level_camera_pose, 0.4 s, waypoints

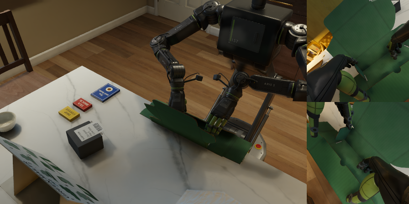R 146 939 1021, 22 97 6, -20 11 -97, 83, tips 16 -5 124, 21 92 126, 6 95 124, -11 90 121, -28 91 108. L 264 881 909, -11 99 -7, 66 13 74, 96, tips 15 10 124, 21 -104 125, 5 -104 124, -12 -104 122, -28 -102 103. Base. Camera 1713, 0 64 77, 100 -1 0
R536735505522597506480511403083t500500500i500500500m500500500r500500500l500500500 L566720477489599493566513574096t500500500i500500500m500500500r500500500l500500500 B500500500

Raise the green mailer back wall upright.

R536738506523597507479512403068t499510501m498500501r498500500 L568724482487598488557517580093m500512502
